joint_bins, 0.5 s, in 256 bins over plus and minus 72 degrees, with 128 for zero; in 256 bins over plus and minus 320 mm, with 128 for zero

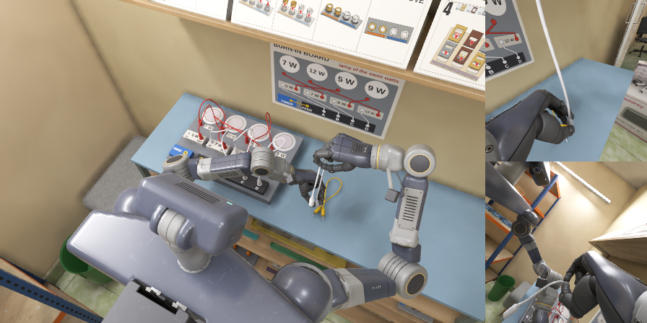R joints 41 70 -34 86 130 -96 -42, 406 -119 373, -12 64 -76, -14 75 65, 0, tips 18 39 107, 19 51 108, 7 45 63, -10 43 56, -22 41 51. L joints 20 58 -73 98 58 -61 48, 432 -120 122, -28 -46 -84, -85 52 0, 7, tips 15 -34 125, 24 -56 127, 6 -56 126, -10 -40 66, -22 -39 60. Torso joints 526. Base. Camera -108 -265 1202, 44 33 -83, 48 -87 -9

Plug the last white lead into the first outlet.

128 128 128 128 128 128 128 0 128 128 128 128 128 128 128 128 128 128 128 128 128 128 128 128 128 128 128 128 128 128 0 129 123 126 127 130 127 128 129 127 128 128 127 128 128 127 128 128 128 128
